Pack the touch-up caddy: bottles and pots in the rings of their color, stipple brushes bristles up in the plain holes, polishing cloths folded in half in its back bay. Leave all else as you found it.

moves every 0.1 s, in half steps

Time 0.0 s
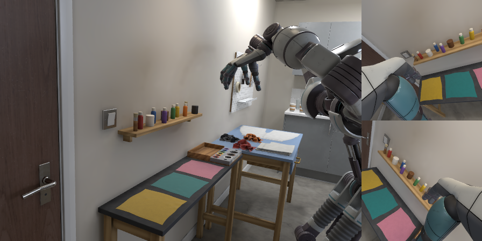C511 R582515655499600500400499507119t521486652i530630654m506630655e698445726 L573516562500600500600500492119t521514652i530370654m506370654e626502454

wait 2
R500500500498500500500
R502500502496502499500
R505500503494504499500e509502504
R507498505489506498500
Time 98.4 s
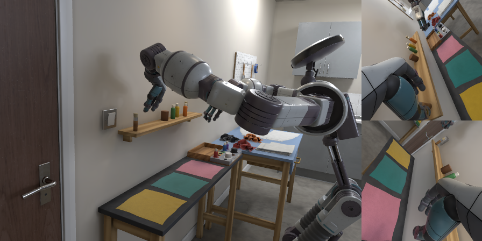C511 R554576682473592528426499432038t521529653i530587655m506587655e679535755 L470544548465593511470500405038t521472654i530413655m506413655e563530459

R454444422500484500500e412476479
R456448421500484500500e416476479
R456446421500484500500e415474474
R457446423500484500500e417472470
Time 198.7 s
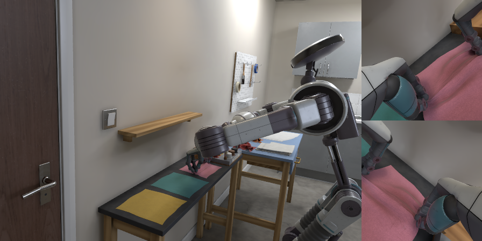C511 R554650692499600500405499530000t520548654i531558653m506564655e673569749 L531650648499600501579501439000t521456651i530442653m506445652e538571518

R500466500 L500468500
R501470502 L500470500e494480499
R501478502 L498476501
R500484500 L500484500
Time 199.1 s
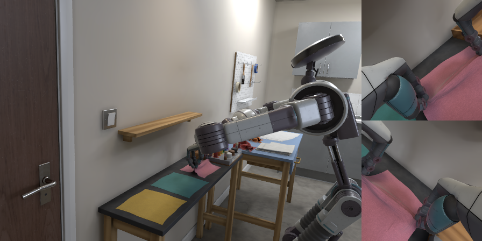C511 R554644692499600500405499530000t520548654i531558654m506564655e674566750 L531643648499600501579501439000t520455651i530443653m505444652e537567517

R500492500 L500494500
hold
hold
hold
R500492500 L500490500
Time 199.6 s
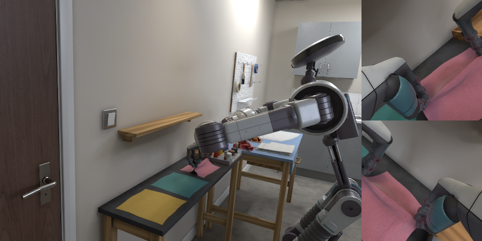C511 R554642692499600500405499530000t520548654i531558653m506564655e674566750 L531643648499600501579501439000t520455651i530443653m505444652e537567517

R500482500 L499480498
R498466501e499478506 L499466498
R500454500 L500456500
R500446500 L500446500e493470497
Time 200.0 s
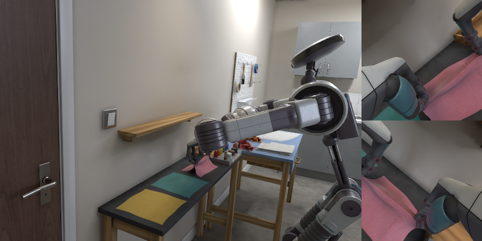C511 R554636692499600500405499530000t520548654i531558653m506564655e674562751 L530636648499600501579501439000t520455651i530443653m505444652e536564517

R500446500 L500444500e493468497
R500444503 L498442501e492468499
R498442504 L500444503e494472502
R499444506 L497444507e493472505
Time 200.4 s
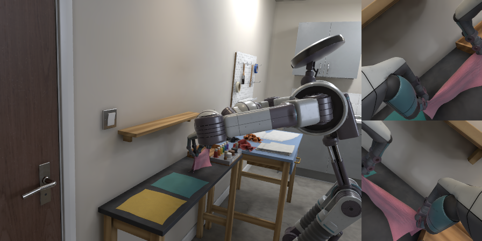C511 R554625693499600500405499530000t520549654i531558653m506564655e674558752 L530625648499600501579501439000t520455651i530443653m505444652e535558516

R497440510 L497442510e493470507
R498448511 L498446511e493474510
R497452512 L498452511e494476509
R497464510 L497462510
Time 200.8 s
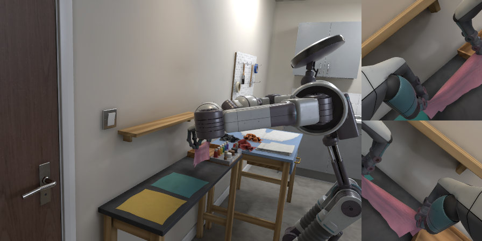C511 R554613695499600500405499530000t520549654i531558653m506564655e675552753 L530613650499600501579501439000t520455651i530443653m505444652e533553518

R496476505 L498478504
R498490501 L498490501
hold
hold
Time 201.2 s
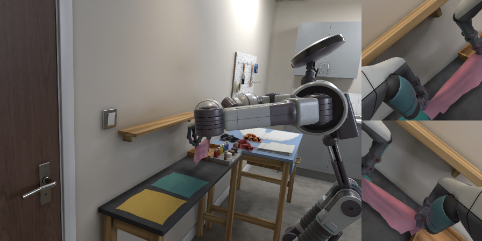C511 R553610695499600500405499530000t520549654i531558653m506564655e675551753 L530610651499600501579501439000t520455651i530443653m505444652e533551519

hold
hold
hold
hold
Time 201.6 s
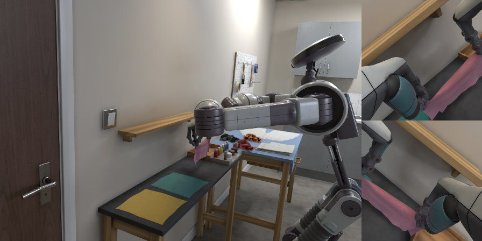C511 R553610695499600500405499530000t520549654i531558653m506564655e675551753 L530610651499600501579501439000t520455651i530443653m505444652e533551519

hold
hold
hold
hold
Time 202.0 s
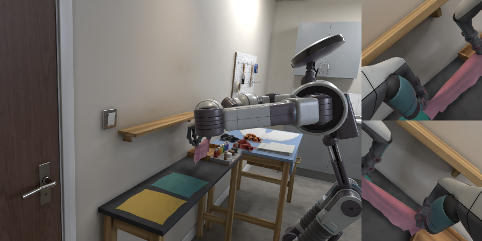C511 R553610695499600500405499530000t520549654i531558653m506564655e675551753 L530610651499600501579501439000t520455651i530443653m505444652e533551519

hold
hold
hold
hold
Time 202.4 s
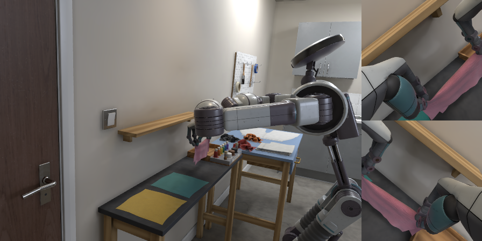C511 R553610695499600500405499530000t520549654i531558653m506564655e675551753 L530610651499600501579501439000t520455651i530443653m505444652e533551519

hold
hold
hold
hold
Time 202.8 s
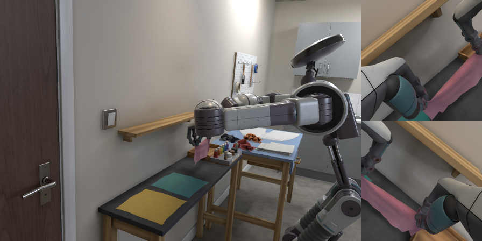C511 R553610695499600500405499530000t520549654i531558653m506564655e675551753 L530610651499600501579501439000t520455651i530443653m505444652e533551519

hold
hold
R502500506501500502500 L502500506501500502500
R505500511502500503500 L505500511502500503500
R510500520502500506500 L508500519503500505500
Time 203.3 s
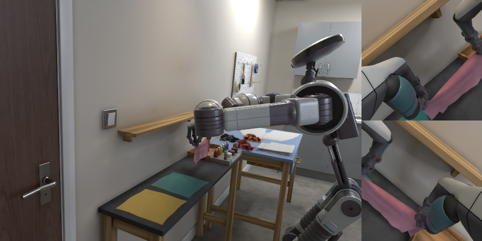C511 R554610696498600501405498530000t520549654i531558653m506564655e676551753 L530610652498600501579502439000t520455651i530443653m505444652e533552519

R511498529501500509500 L511498526505500507500
R514498537503500510500 L516498536507500510500
R517498542505500514500 L519498543509500513500e496512535
R522500551504500517500 L522500551510500515500e494514543
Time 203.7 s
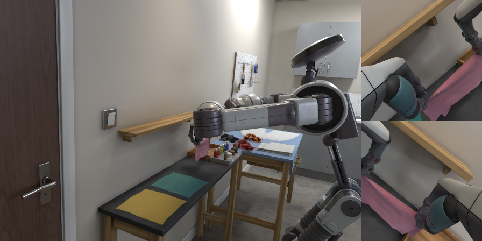C511 R556610703491600503405490530000t520549654i531558653m506564655e685551755 L533610659492599506579510439000t520454651i530444653m505444652e532554525

R524500561506500518500 L523500560512500516500e496518552
R526500567505500521500 L526500565512500516500e497522558
R527498569505500521500 L527498569512500516500e499522564
R530502570504500517500 L530500570510500515500e500520569
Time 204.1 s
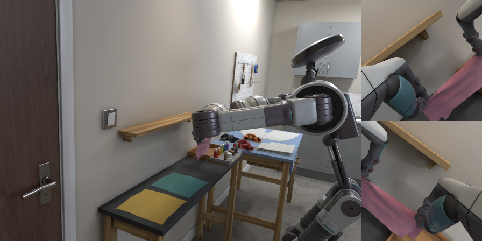C511 R561609717477597507407476529000t520549654i531558653m506564655e702551755 L537609672481597514577524441000t520454651i530444653m505444652e532558537

R528500571505500514500 L530502570509500513500e504522571
R528500571504500512500 L527502569508500511500e506520570
R528500571504500512500 L527502569509500509500e507518571
R531502571503500510500 L529502568506500508500e508516573
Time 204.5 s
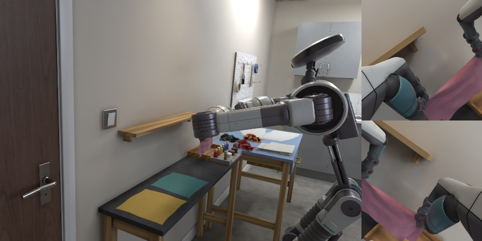C511 R567609731468594510410467528000t520549654i531558653m506564655e716548754 L543609687474594520575533442000t520454651i530444653m505443652e533562552

R531502571501500509500 L530502570506500508500e512514575
R531500574501500509500 L531500574506500508500e515512576
R531502574503502508500 L531500574505500507500e517512576
R529502572502502506500 L530502570503500505500e519512572
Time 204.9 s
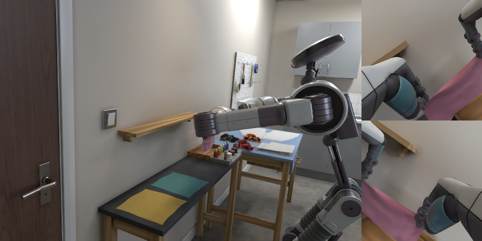C511 R573609746463592512412461528000t520549654i531558653m506564655e727545752 L549609702469592524573539444000t520454651i530444653m505443652e536564568

R526502567502500506500 L528502566505500507500e519508568
R522502565502500506500 L522504563506500505500e520508562
R517506562502500506500 L517506562505500507500e521510557
R505506563503500508500 L504508561505500507500e522508551
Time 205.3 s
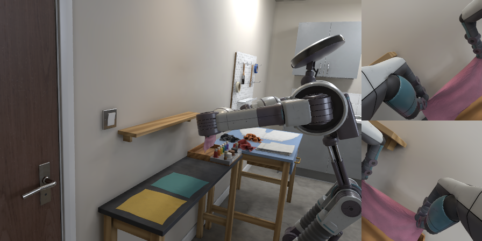C511 R578610760459590513414457527000t520549654i531558653m506564655e734543751 L554610715466590526571543445000t520454651i530444653m505443652e540566582

R493514559503500508500 L493512559505500507500e520508545
R476520552502500506500 L476518552505500504500e515510531
R461522542502500506500 L463520541505502504500e508508519
R456518531 L455520530503502505500e505506507
